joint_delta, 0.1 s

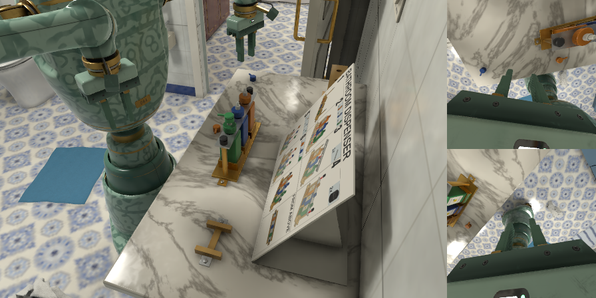R joints 120 52 -102 130 -108 104 -126, 362 -199 221, 0 0 -100, -19 -98 0, 33. L joints 120 65 -108 133 131 -103 93, 359 263 191, 2 0 -100, -9 -100 0, 37. Torso joints 333. Base. Camera 925 -487 638, -50 55 -66, 76 64 -4

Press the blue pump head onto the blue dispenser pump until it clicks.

R500499500500499501500500 L484643493544480452369500
